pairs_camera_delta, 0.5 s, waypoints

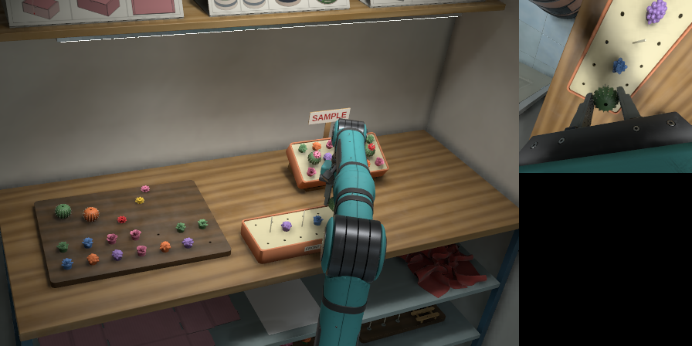R 218 87 1914, -10 84 53, -92 -28 27, 41. Base. Camera 1190, 10 -84 -54

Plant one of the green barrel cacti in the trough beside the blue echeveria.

position x=-4 y=+32 z=+21 rotation rx=+0.2 ry=-0.1 rz=+0.1 grip=-3 | base forward=+0 left=+0 turn_left=+0.0
